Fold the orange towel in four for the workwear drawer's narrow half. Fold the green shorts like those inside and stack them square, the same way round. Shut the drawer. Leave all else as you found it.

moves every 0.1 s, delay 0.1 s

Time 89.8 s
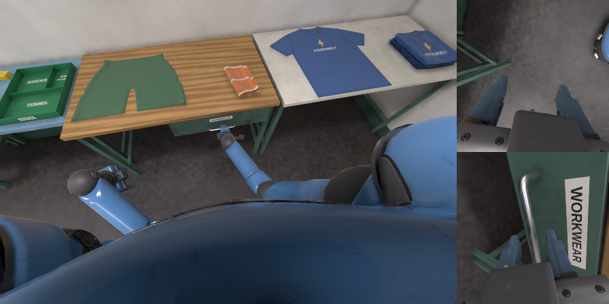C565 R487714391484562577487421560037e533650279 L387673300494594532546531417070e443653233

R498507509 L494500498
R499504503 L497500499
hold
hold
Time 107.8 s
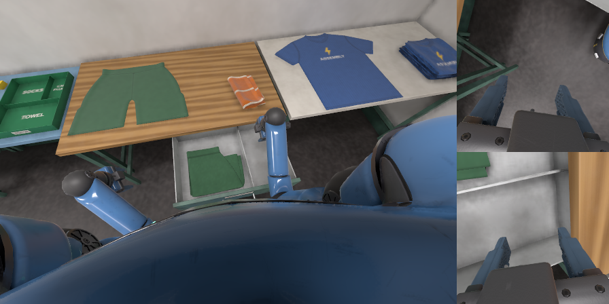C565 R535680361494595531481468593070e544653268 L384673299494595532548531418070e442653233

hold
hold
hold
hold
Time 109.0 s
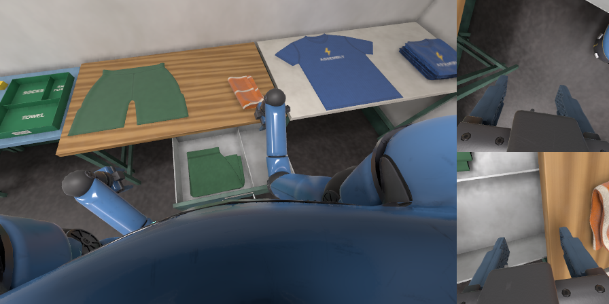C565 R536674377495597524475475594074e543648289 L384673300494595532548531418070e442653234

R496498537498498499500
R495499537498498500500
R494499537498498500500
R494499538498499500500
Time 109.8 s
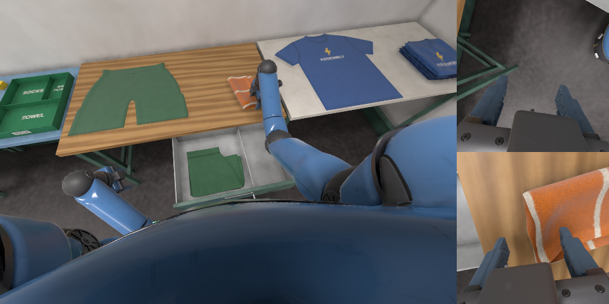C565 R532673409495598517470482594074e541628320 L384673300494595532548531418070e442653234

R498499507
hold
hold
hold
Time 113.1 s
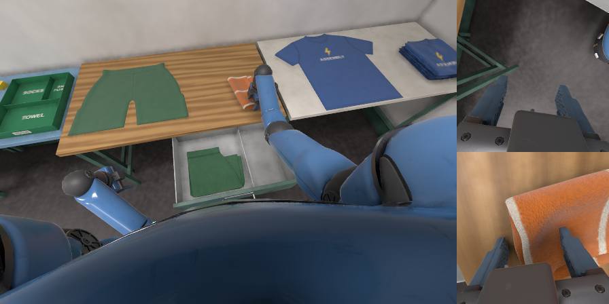C565 R531684414495599516469483593074e540624325 L384673300494595532548531418070e442654234

hold
R500502500
hold
hold
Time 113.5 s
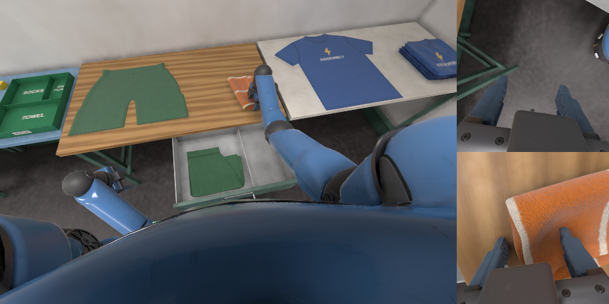C565 R531684414495599515469484594071e540623325 L384673300494595532548531418070e442654234

hold
R500502499500500500495
R500502501
R500503501500500500493
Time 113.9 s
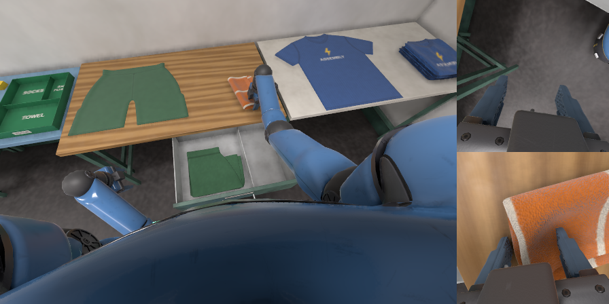C565 R531684414495599516469483593064e540624325 L384673300494595532548531418070e442654234

R499502502501500500500
R499502502501500500495
R499502502501500500500
R499502502501500501494
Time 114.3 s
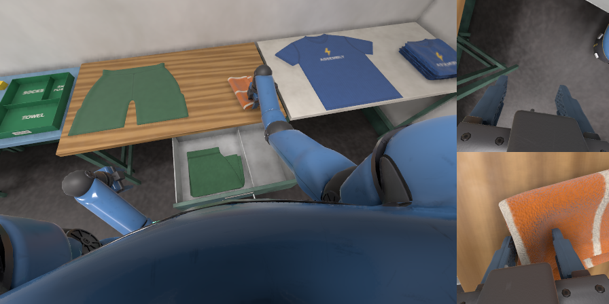C565 R530684415494598518469481593053e540624325 L384673300494595532548531418070e442654234

R499502502501500501500
R500503502501500501495
R499502502502500501500
R499502502503500501495
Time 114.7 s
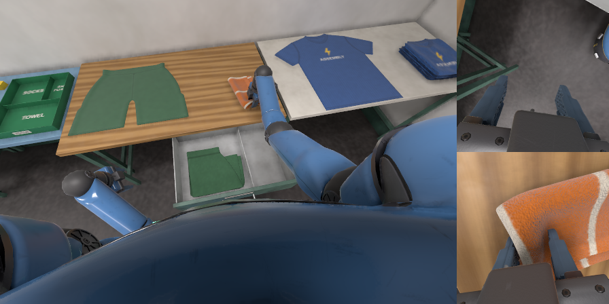C565 R530684416493598521469478593043e540624325 L384673300494595532548531418070e442654234

R499502502503500501500
R499503502503500501495
R499502503503500501500
R499502502504500501494
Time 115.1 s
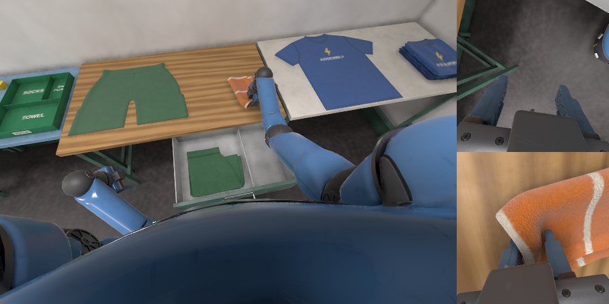C565 R530684417492596526470473591033e540626323 L384673300494595532548531418070e442654234

R499502503504500501500
R499502502504500501494
R499502502
R499502502500500501493
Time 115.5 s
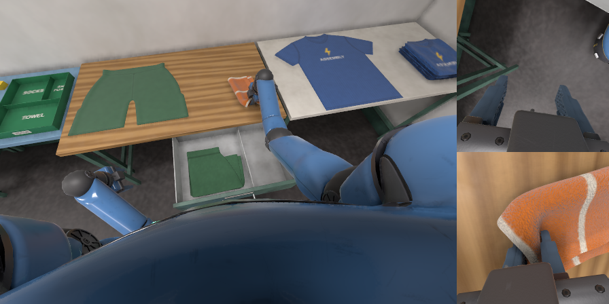C565 R529683419490594532470467589024e541629320 L384673300494595532548531418070e442654234

R499501503
R499502503500500500490
R499501503500500500490
R499502502500500500491
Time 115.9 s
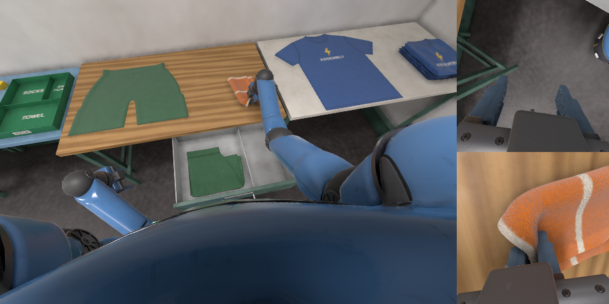C565 R529683420489594533470466589017e541628321 L384673300494594532548531418070e442654234

R499502502500500500492
R499502501499500500492
R499502500499500500492
R499503500500500500492
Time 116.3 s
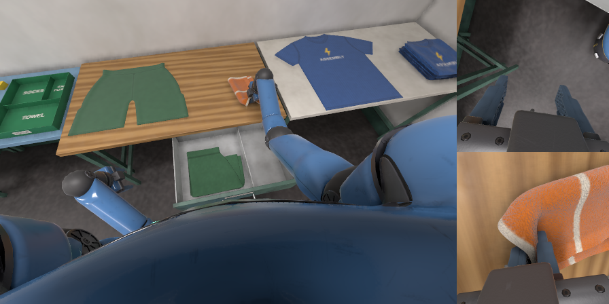C565 R529683421490594532470466589016e541627322 L384673300494594532548531418070e442654234

hold
hold
hold
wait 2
R500500498
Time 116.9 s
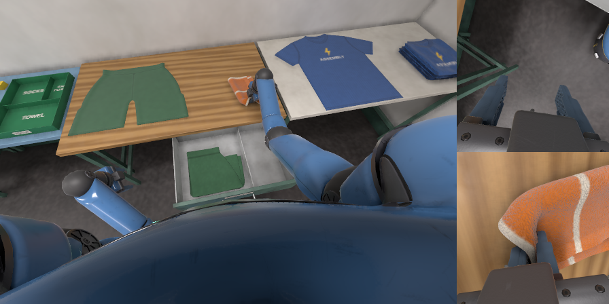C565 R529683420490594533470466589015e540627322 L384673300494594532548531418070e442654234

R500497497501500500500
R501493495502501500500
R502488493503501500500
R502485490505501500500
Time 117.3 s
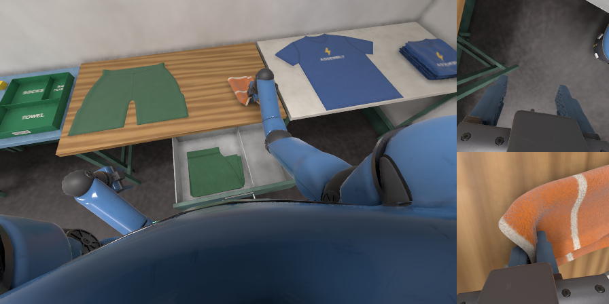C565 R529680418490593535471464588014e541629319 L384673300494595532548531418070e442653234

R503484489505502500500
R503486488505502500500
R503488488505501500500
R503491487505501501500
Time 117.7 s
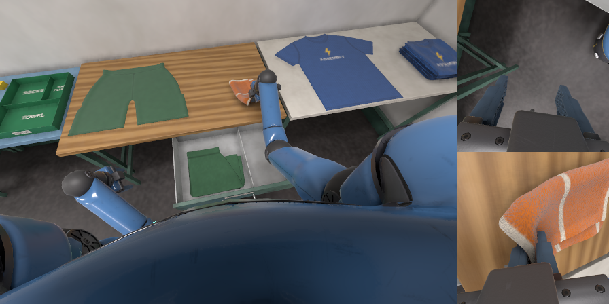C565 R530674414491590542472457586014e541635312 L384673300494595532548531418070e442653234

R503492487504501502500
R503493486504501502500
R503492485504501502500
R504493484504501502500
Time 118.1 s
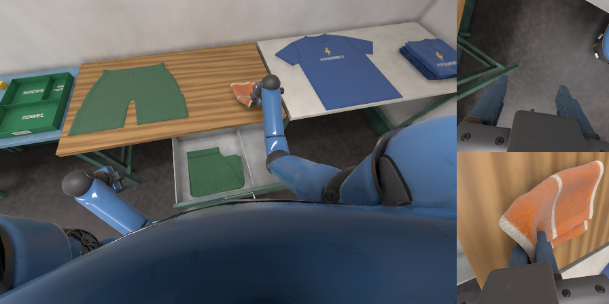C565 R532671408490587548475451584014e542641304 L384673300494595532548531418070e442653234

R504493483504501501500
R504494483504501501500
R504494483504501502500
R504495482505501502500
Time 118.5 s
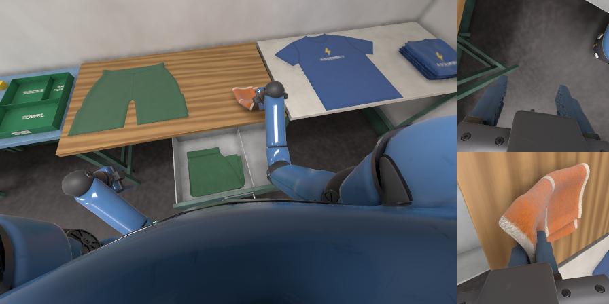C565 R533668400489584553477446581014e543645295 L384673300494595532548531418070e442653234

R504496481505501502500
R504496480504501502500
R504496480504501501500
R504498481504501501500
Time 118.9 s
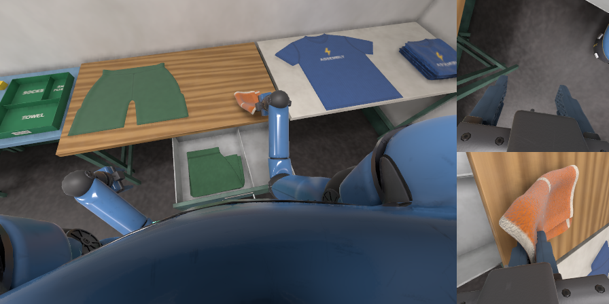C565 R535666392487580558479440578014e544649285 L384673300494595532548531418070e442653234

R504499483503501501500
R503499487502501501500
R502499492502501501500
R501499496
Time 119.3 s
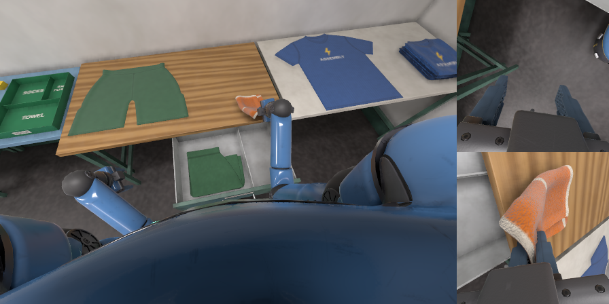C565 R536665385487578562481437575014e545652276 L384673300494595532548531418070e442653234

hold
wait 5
R500499499
R501499497501500501500
R502498493
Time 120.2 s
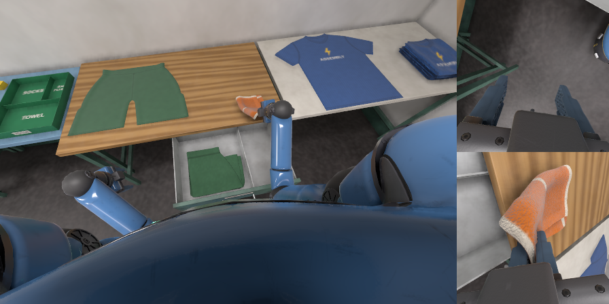C565 R537665384487577562481436575014e545652274 L384673300494595532548531418070e442653234

R502497491
R502497489501501500500
R503497488501501501500
R503496488
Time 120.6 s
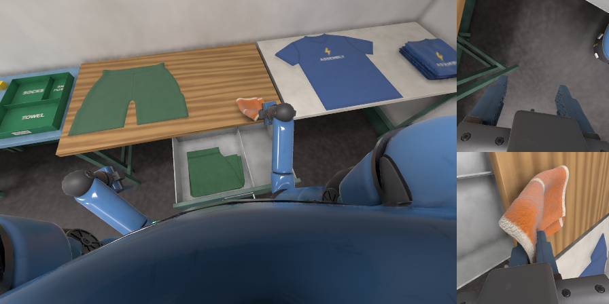C565 R537664381487576563482436574014e545653271 L384673300494595532548531418070e442653234

R503496488501501501500
R504497488
R504497488
R503496488501500501500
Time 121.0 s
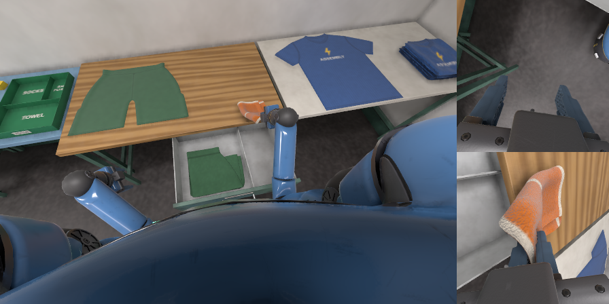C565 R539663375487576564484435574014e545653266 L384673300494595532548531418070e442653234

R502496488502501501500
R503496488
R503496488501501501500
R503497488
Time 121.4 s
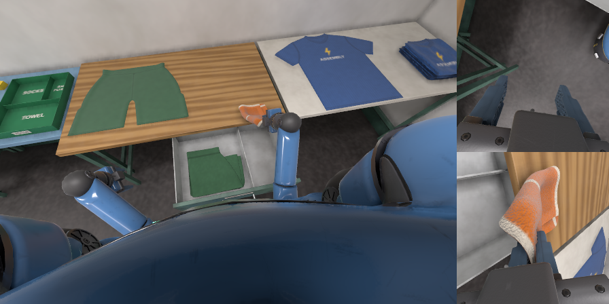C565 R540661370487575565485433573014e545654260 L384673300494595532548531418070e442653234

R503497488
R503497488
R503496488
R503497488
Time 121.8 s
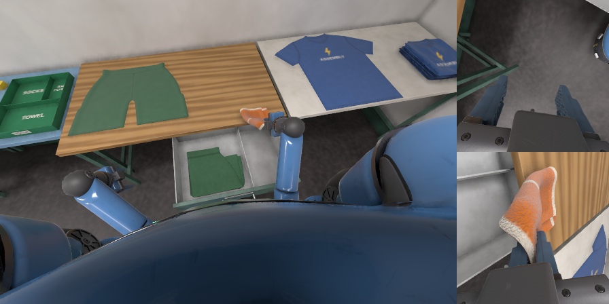C565 R541660365487574565486433573014e545654255 L384673300494595532548531418070e442653234

R503497488
R503497488501501501500
R503497488
R503496488
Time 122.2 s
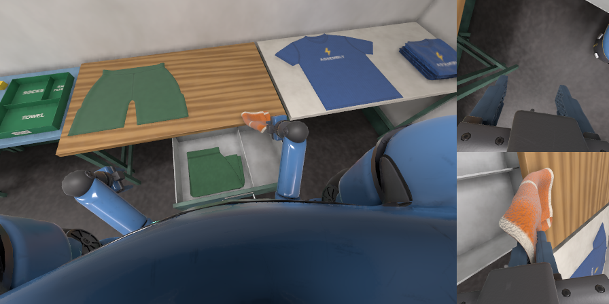C565 R543659359487574566486433573014e544653251 L384673300494595532548531418070e442653234

R503497487
R503497489
R502498491
R501498493500501501500
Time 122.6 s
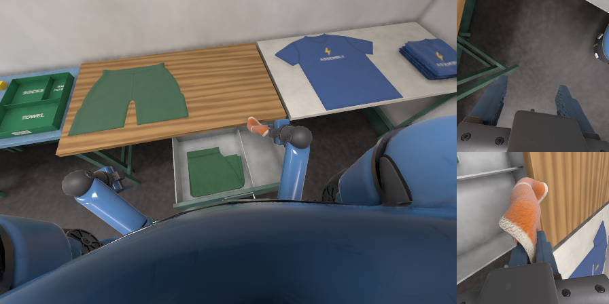C565 R544658354487574566487433573014e544653246 L384673300494595532548531418070e442653234

R501498495
hold
R500500500500500500500
R500500500
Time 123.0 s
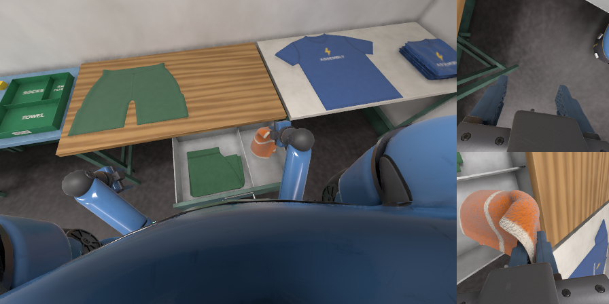C565 R544657352487574566487433573014e543653244 L384673300494595532548531418070e442653234

hold
hold
hold
hold
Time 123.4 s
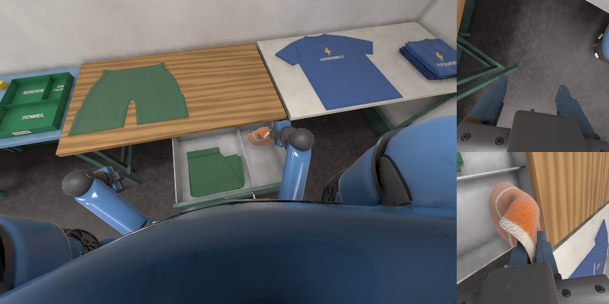C565 R544657352487574566487433573014e543653244 L384673300494595532548531418070e442653234

hold
hold
hold
hold
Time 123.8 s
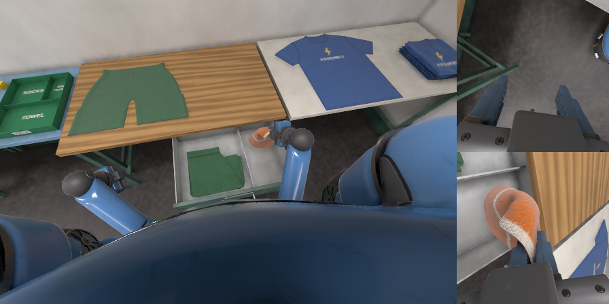C565 R544657352487574566487433573014e543653244 L384673300494595532548531418070e442653234

hold
hold
hold
hold
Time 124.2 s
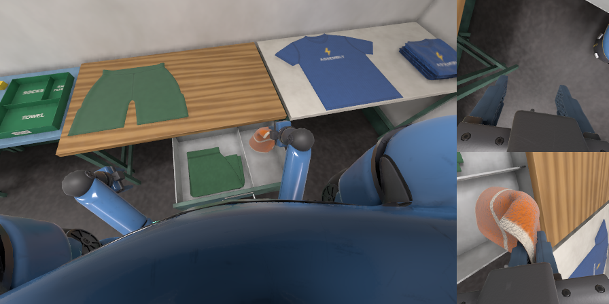C565 R544657352487574566487433573014e543653244 L384673300494595532548531418070e442653234

hold
hold
hold
hold
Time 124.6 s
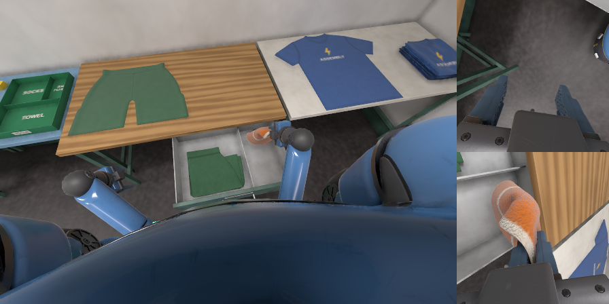C565 R544657352487574566487433573014e543653244 L384673300494595532548531418070e442653234

hold
hold
hold
hold
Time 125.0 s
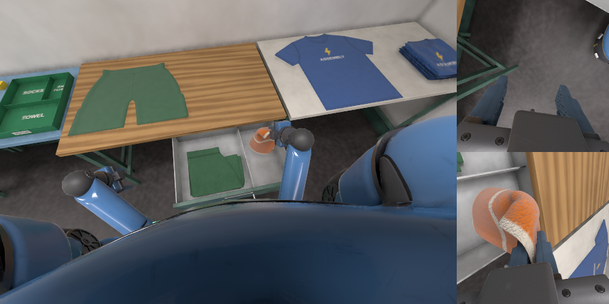C565 R544657352487574566487433573014e543653244 L384673300494595532548531418070e442653234

hold
hold
hold
hold
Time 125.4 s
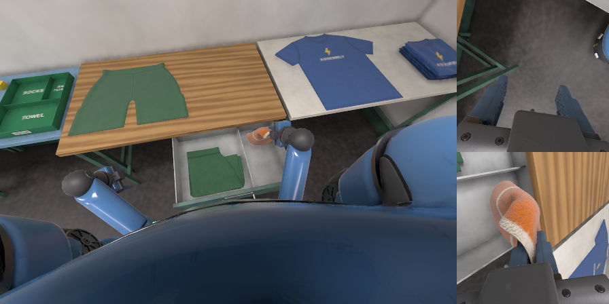C565 R544657352487574566487433573014e543653244 L384673300494595532548531418070e442653234

hold
hold
hold
hold
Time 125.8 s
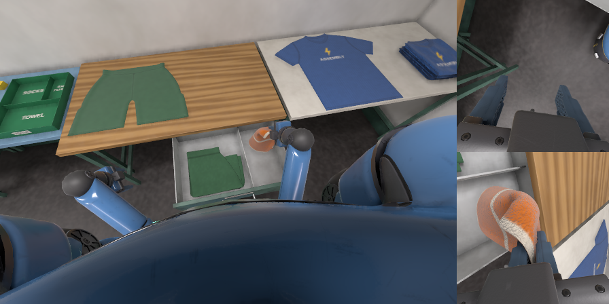C565 R544657352487574566487433573014e543653244 L384673300494595532548531418070e442653234

hold
hold
hold
hold
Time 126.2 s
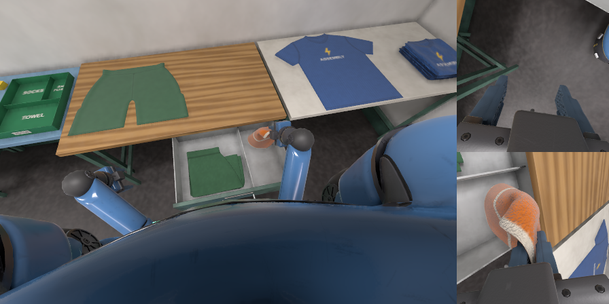C565 R544657352487574566487433573014e543653244 L384673300494595532548531418070e442653234

hold
hold
hold
hold
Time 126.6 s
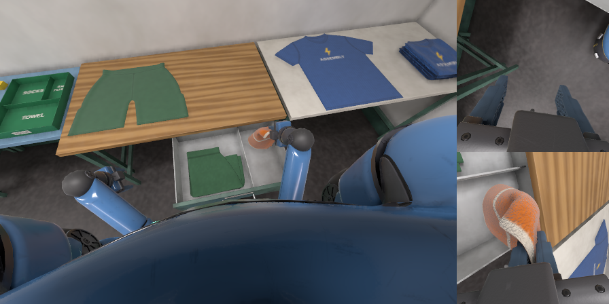C565 R544657352487574566487433573014e543653244 L384673300494595532548531418070e442653234

hold
hold
hold
hold
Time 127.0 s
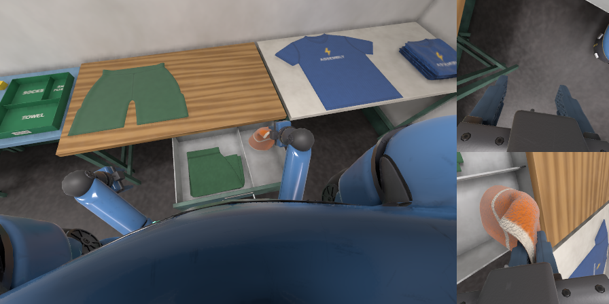C565 R544657352487574566487433573014e543653244 L384673300494595532548531418070e442653234

hold
hold
hold
hold
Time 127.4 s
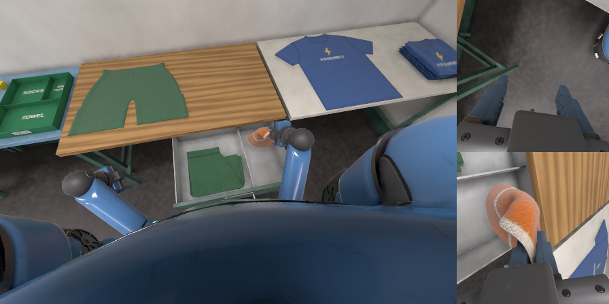C565 R544657352487574566487433573014e543653244 L384673300494595532548531418070e442653234

hold
hold
hold
hold
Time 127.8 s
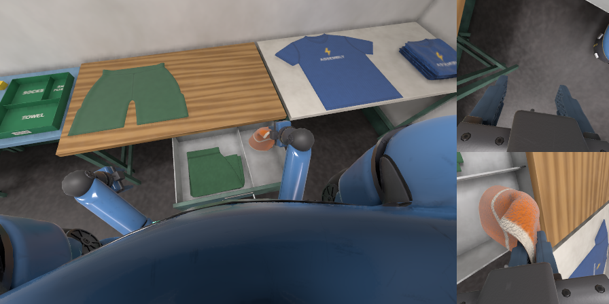C565 R544657352487574566487433573014e543653244 L384673300494595532548531418070e442653234

hold
hold
hold
hold
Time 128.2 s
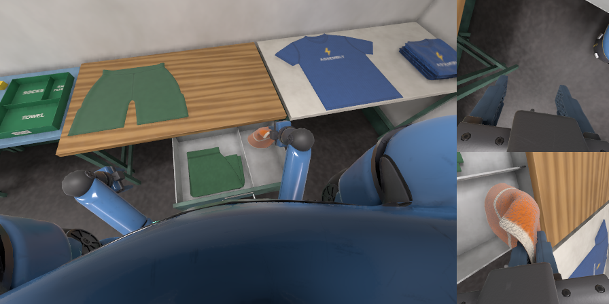C565 R544657352487574566487433573014e543653244 L384673300494595532548531418070e442653234

hold
hold
hold
hold
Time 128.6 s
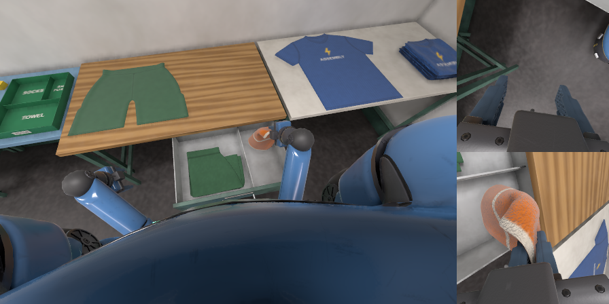C565 R544657352487574566487433573014e543653244 L384673300494595532548531418070e442653234

hold
hold
hold
hold
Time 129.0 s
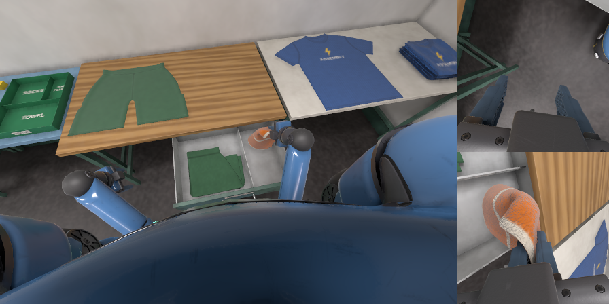C565 R544657352487574566487433573014e543653244 L384673300494595532548531418070e442653234

hold
hold
hold
hold
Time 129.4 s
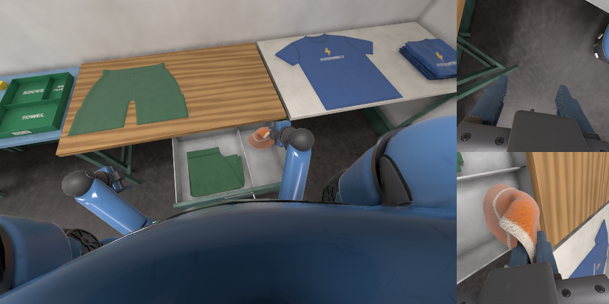C565 R544657352487574566487433573014e543653244 L384673300494595532548531418070e442653234

hold
hold
hold
hold
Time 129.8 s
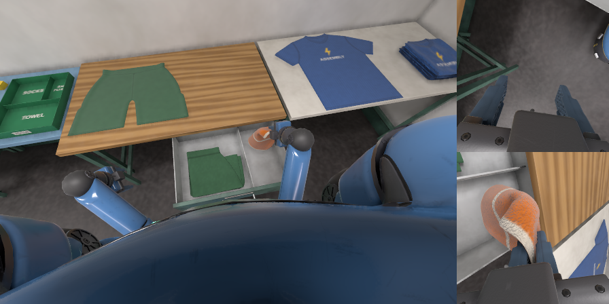C565 R544657352487574566487433573014e543653244 L384673300494595532548531418070e442653234

hold
hold
hold
R500499502
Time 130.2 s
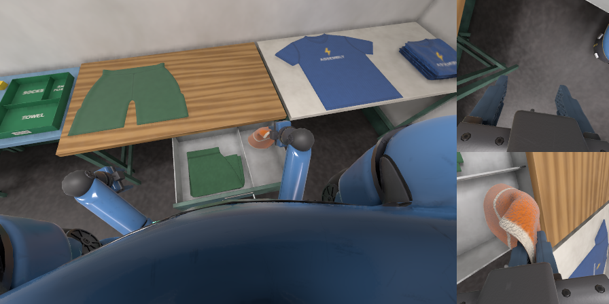C565 R544657352487574566487433573014e543653244 L384673300494595532548531418070e442653234

R499499505502500501500
R498500509
R497501512503500501500
R497501514504500501500
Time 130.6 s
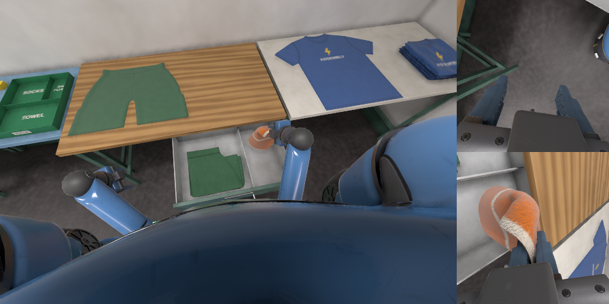C565 R544657354486573567487432572014e543653245 L384673300494595532548531418070e442653234

R497502515504500501500
R496502514504500501500
R496503514505501501500
R497504514505501501500
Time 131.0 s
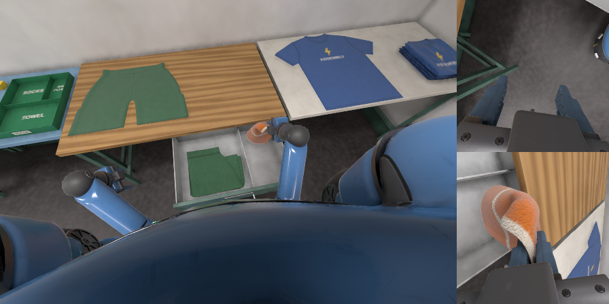C565 R542658360485570570488428569014e544653248 L384673300494595532548531418070e442653234

R497505513504500501500
R497505512504500501500
R498505512505500501500
R498505511504500501500
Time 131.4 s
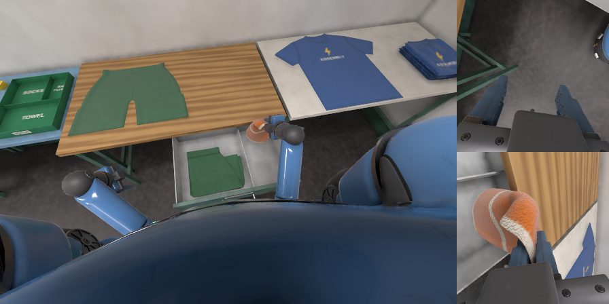C565 R541661366485565574489424564014e544653249 L384673300494595532548531418070e442653234

R498506510504500501500
R497507510
R497509510503500500500
R498510511503500500500
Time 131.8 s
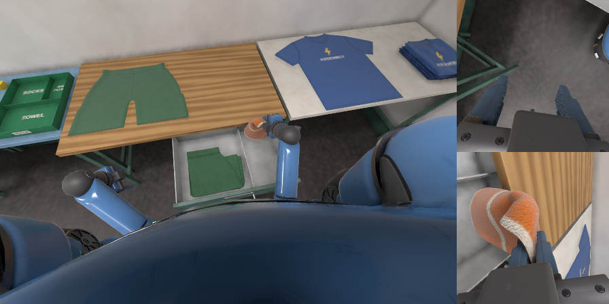C565 R540664371484561577490421561013e544653250 L384673300494595532548531418070e442653234

R498512510503500501500
R498512508
R498511505502500500500
R499510501
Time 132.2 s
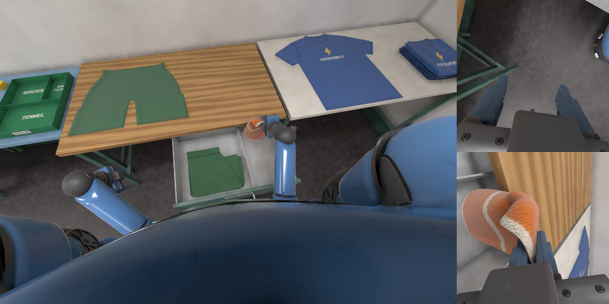C565 R539669375484559579490419558013e545653251 L384673300494595532548531418070e442653234

R501510497
R502510493499500500500
R502510490
R502509487499500500500
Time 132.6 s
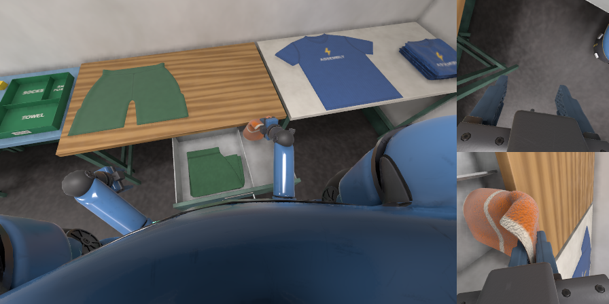C565 R539674375484559579490419558013e545653249 L384673300494595532548531418070e442653234

R503509486498500500500
R503509486498500499500
R503509487498500499500
R503509488497500499500
